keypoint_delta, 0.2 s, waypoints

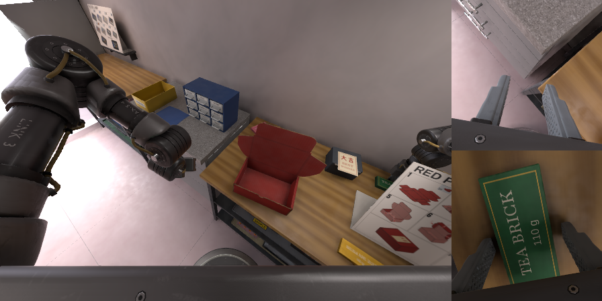R 735 612 305, 12 99 -8, -55 0 -84, 80. L -164 515 354, -1 83 56, 100 0 2, 40. Base. Head 0 50. Camera 628, 0 77 64, 100 0 0

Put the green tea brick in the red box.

R500500500498501496503501504 L500500500 B500500500
